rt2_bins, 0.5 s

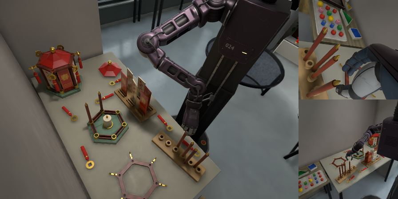R 395 -4 233, 0 0 -100, 89 46 0, 25, tips 12 21 105, 19 58 106, 6 58 105, -8 33 55, -18 33 50. Base. Camera 853 -21 910, -57 -25 -78, -54 83 12

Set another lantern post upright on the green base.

0 128 129 99 128 126 128 199 128 133 128 129 123 128 127 124 129 128 128 128 128 128 128 128 128 128
